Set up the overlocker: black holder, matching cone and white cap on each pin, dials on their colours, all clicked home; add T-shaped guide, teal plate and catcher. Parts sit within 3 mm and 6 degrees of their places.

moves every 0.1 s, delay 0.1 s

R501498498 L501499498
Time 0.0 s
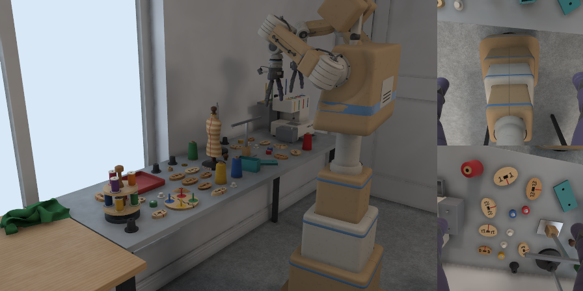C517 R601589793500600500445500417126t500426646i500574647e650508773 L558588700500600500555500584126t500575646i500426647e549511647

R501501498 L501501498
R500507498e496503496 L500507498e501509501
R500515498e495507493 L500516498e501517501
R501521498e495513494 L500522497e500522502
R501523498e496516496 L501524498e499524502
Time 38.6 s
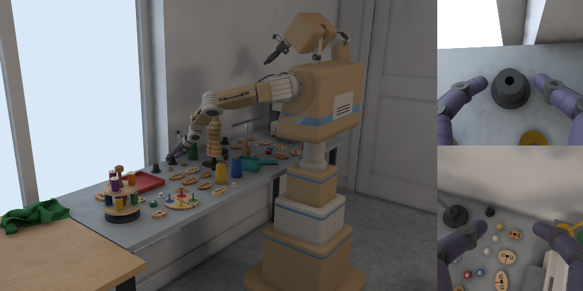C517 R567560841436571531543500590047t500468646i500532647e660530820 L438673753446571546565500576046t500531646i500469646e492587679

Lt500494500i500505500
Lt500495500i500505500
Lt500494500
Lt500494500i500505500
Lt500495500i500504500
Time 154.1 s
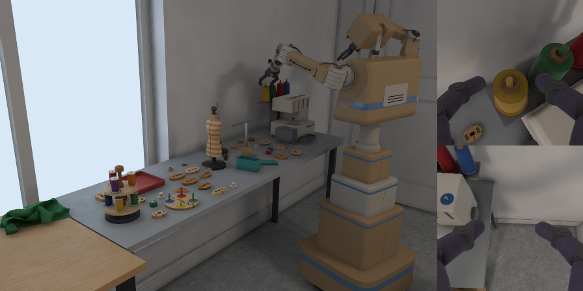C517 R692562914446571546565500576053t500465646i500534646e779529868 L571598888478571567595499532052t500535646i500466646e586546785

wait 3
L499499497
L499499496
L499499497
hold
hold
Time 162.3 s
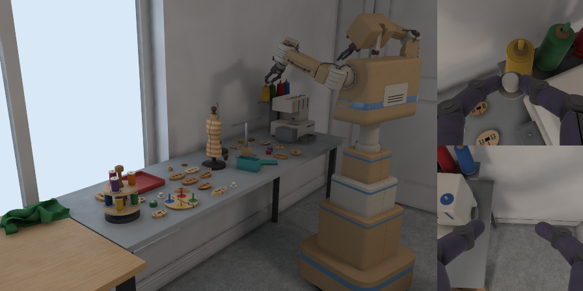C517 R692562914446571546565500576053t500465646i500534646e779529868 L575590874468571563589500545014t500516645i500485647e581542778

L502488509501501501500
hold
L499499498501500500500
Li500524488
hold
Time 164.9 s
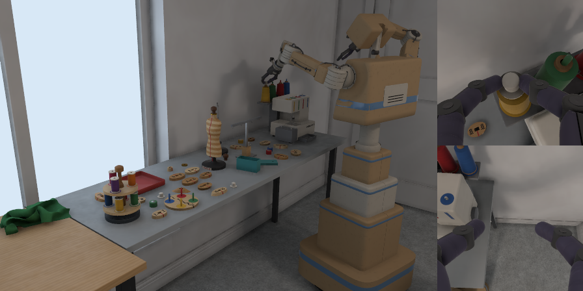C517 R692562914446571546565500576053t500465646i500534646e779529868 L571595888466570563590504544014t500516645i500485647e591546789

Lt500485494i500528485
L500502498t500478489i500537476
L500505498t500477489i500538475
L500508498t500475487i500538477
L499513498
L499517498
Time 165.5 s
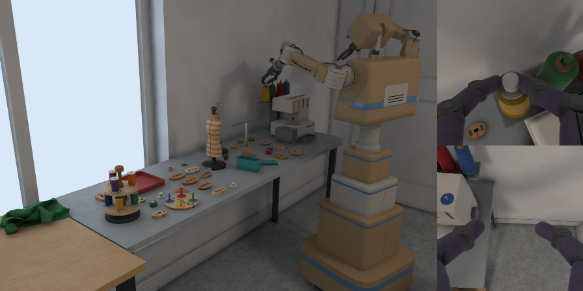C517 R692562914446571546565500576053t500465646i500534646e779529868 L571596888465569564590504544014t500515645i500485647e590546789

L499519499
L498500499500500500500
hold
hold
hold
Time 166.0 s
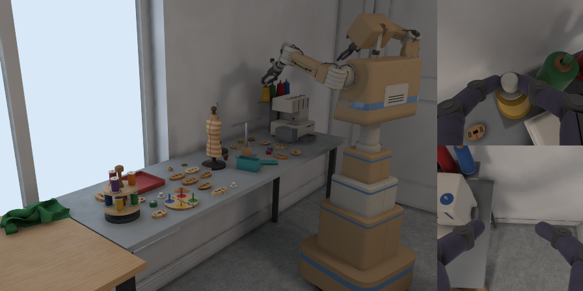C517 R692562914446571546565500576053t500465646i500534646e778529868 L571596888465568565590504544014t500514644i500484647e590547789

hold
L499499499
L499499498
hold
L499499497499500499500
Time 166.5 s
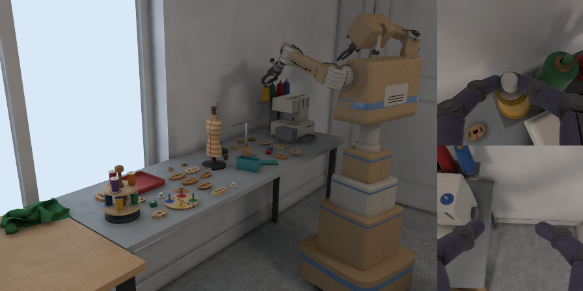C517 R692562914446571546565500576053t500465646i500534646e778529868 L571596888465568565589504545014t500514644i500484647e590547789

L499500497498500499500
L499498497
L499497497
hold
hold
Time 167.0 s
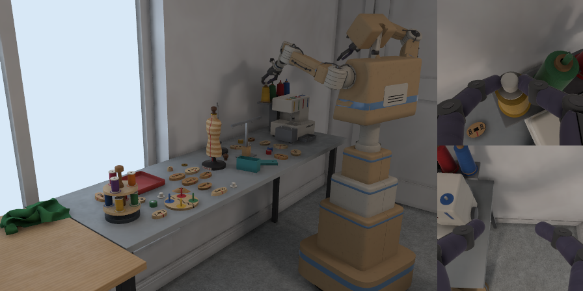C517 R692562914446571546565500576053t500465646i500534646e779529868 L571596888466570563590504544014t500515645i500485647e591546789

Lt500479490i500535479
Lt500490496i500520490
Lt500503500i500501497
Lt500508501i500493499
L500497497t500508502i500492500
Lt500507501i500492501
Lt500502501i500497501
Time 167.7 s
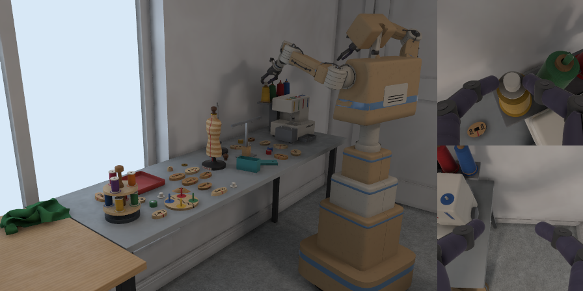C517 R692562914446571546565500576053t500465646i500534646e779529868 L571595888466569563589504544027t500522646i500479646e590546789

hold
L500493498t500498500
L500481498
L499468493500501499500
L497459485500502499500
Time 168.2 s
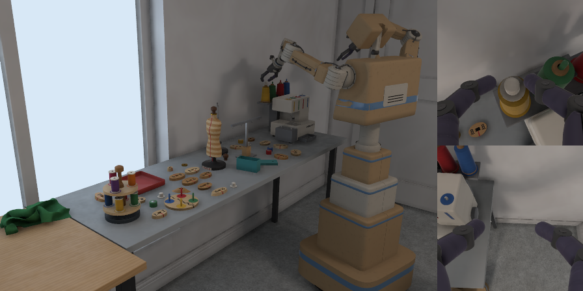C517 R692562914446571546565500576053t500465646i500534646e779529868 L571592888466569563590504544029t500523646i500478647e592544789

L495457474500502499500
L493462464500502499500
L492470456500502499500
L490476451499503499500
L490481449499503499500e477490457
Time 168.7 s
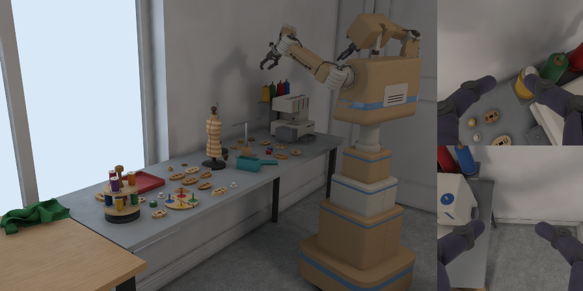C517 R692562914446571546565500576053t500465646i500534646e779529868 L568571871469570565591502541028t500522646i500478647e584533775

L490486449500503499500e480491455
L490488448499503499500e484491451
L490489447499502498500e489491449
L491490448499502498500e492496452
L490492448499502499500e494500452
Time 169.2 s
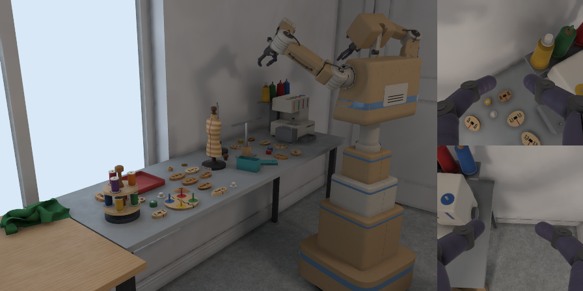C517 R692562914446571546565500576053t500465646i500534646e779529868 L562563843474570567593501536028t500522646i500478647e574528748

L491495454499502499500e495504459
L494498464499502499500
L496501477
hold
hold
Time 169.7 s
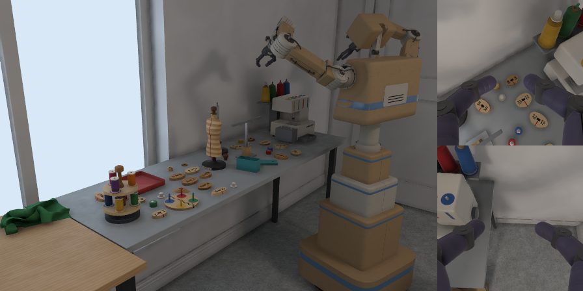C517 R692562914446571546565500576053t500465646i500534646e779529868 L559562824477570567594500533028t500522646i500478647e571530728

hold
hold
L501498498
hold
B500502500
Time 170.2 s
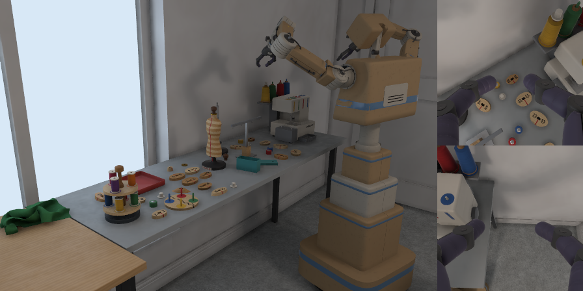C517 R692562914446571546565500576053t500465646i500534646e779529868 L559562824477571567594500533028t500522646i500478647e571530728

B499506501
B499510503
B498513504
B498517505
B497521506
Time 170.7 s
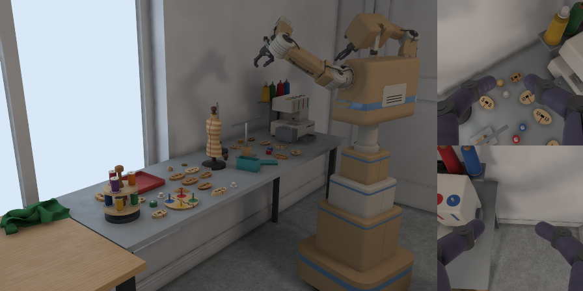C517 R687562911446571545564500577053t500465646i500534646e775529866 L555562820476571566594500534028t500522646i500478647e568530724

B497525506
B496528507
B496532509
B496536510
B495539510
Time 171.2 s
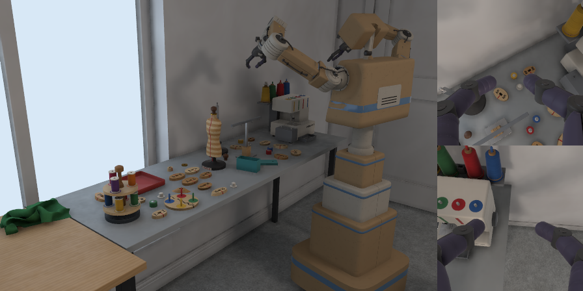C517 R671562900444571544562500579053t500465646i500534646e761529858 L542562805474571566593500537028t500522646i500478647e559530711

B494542511
B494545512
B494548513
B493550514
B492553515
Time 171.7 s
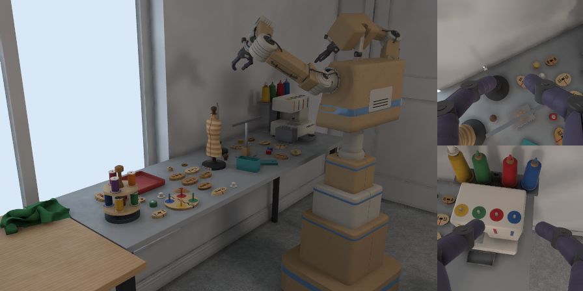C517 R649562884443571542559500581053t500465646i500534646e739529845 L524562784471571565591500541028t500522646i500478647e544530688

B492556515
B492559515
B492559516
B491563517
B491563517
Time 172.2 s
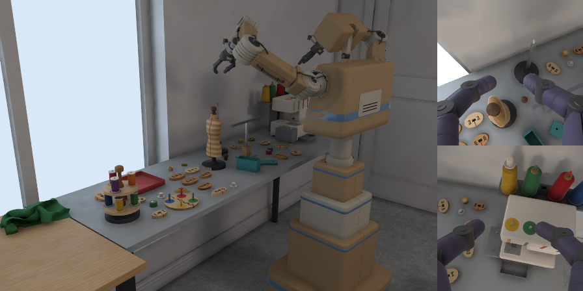C517 R616562856440571538553500585053t500465646i500534646e712529825 L498562748467571563589500547028t500522646i500478647e525530657

B491567518
B491566518
B491568518
B490569518
B490570519
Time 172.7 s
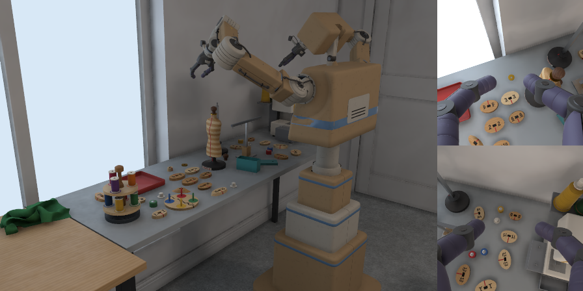C517 R587562828438571534548500588053t500465646i500534646e681529801 L475562713463571560585500552028t500522646i500478647e507530621

B490568519
B490568519
B490570519
B491569518
B490570518
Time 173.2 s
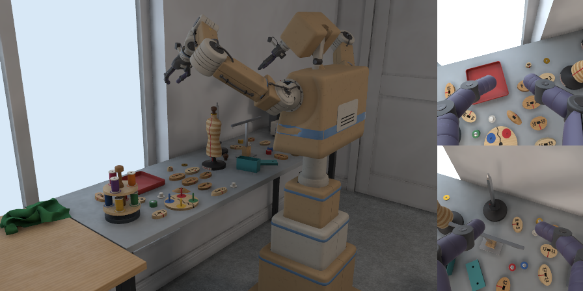C517 R554562793436571529541500591053t500465646i500534646e651529773 L451562670459571558581500558028t500522646i500478647e490530581

B490569519
B491569519
B491567518
B491564517
B491564517
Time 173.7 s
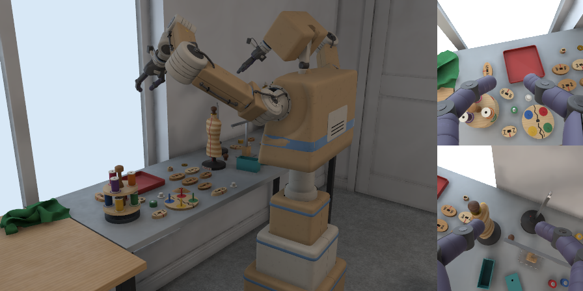C517 R522562753434571524534500594053t500465646i500534646e623529744 L429562623455571554577500564028t500522646i500478647e476530541

B491562517
B491560516
B492558515
B493555515
B493553515
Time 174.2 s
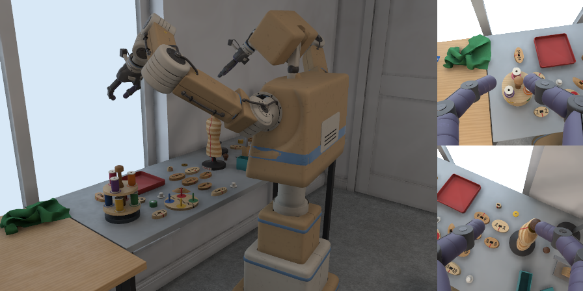C517 R500562720432571520528500596053t500465646i500534646e600529716 L415562583451571551573500569028t500522646i500478647e466530504

B493550513
B494546512
B494543512
B495540511
B495538510
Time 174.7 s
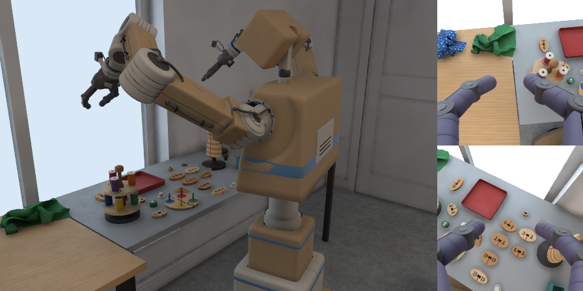C517 R484561694431571517524499597053t500465646i500534646e583529693 L405562554449571549569500572028t500522646i500478647e460530474

B495533509
B496531508
B497526507
B497523506
B497520505
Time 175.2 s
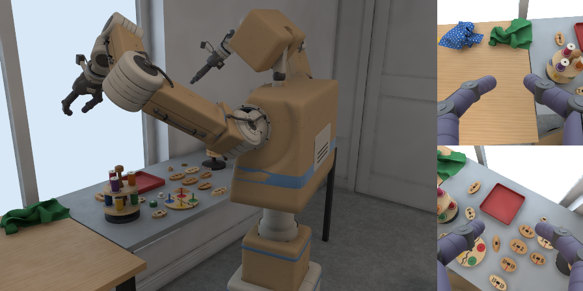C517 R473562674431571515520499598053t500465646i500534646e572529676 L399562531447571547567500574028t500522646i500478647e456530454

B498515504
B499511503
B499507502
B500504501
hold
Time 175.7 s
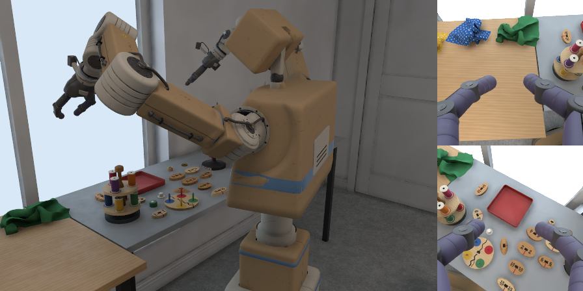C517 R469562666431571514519500598053t500465646i500534646e567529669 L397562523447571547566500575028t500522646i500478647e455530445

hold
hold
hold
hold
hold
R498510497500501500500t500504500i500495500
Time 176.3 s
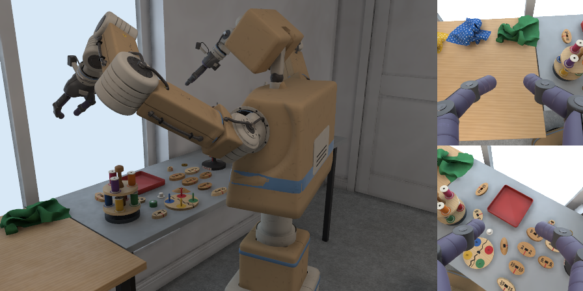C517 R469562666431571514519500598053t500465646i500534646e567529669 L397562523447571547566500575028t500522646i500478647e455530445

R495523495500503499500
R492534493499504498500t500504500
R489542491499505498500t500504500i500495500
R488546490500506498500t500504500i500495500
R489547489499507498500t500504500
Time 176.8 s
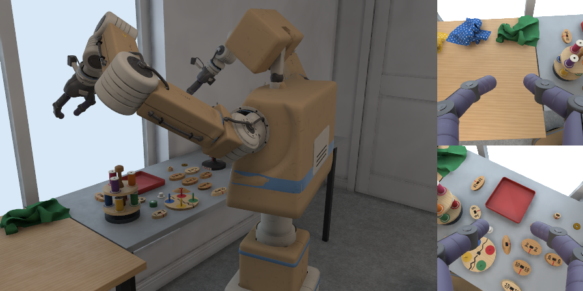C517 R464579663434573518526500597042t500470646i500529646e561532671 L397562523447571546566500575028t500522646i500478647e455530445

R489546489499507497500t500505499i500492498e470506497
R489546490499507497500t500502500i500499500e467506494
R489547490499507497500t500507499i500490498
R489546490499507497500t500499501i500503501
R488546490499507497500i500503501
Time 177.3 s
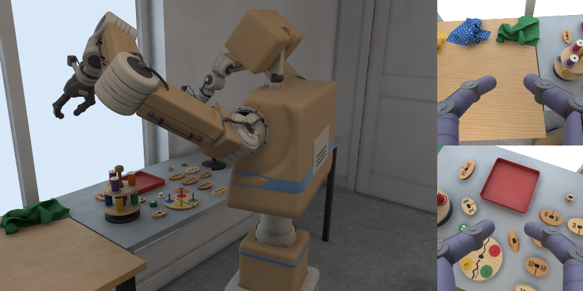C517 R458603659441577525538500593030t500476645i500523646e544536669 L397562523447571547566500575028t500522646i500478647e455530445

R488547490498508498500
R489547491498508498500
R490546491499507497500
R489547490499507497500e467525482
R488546490498507498500
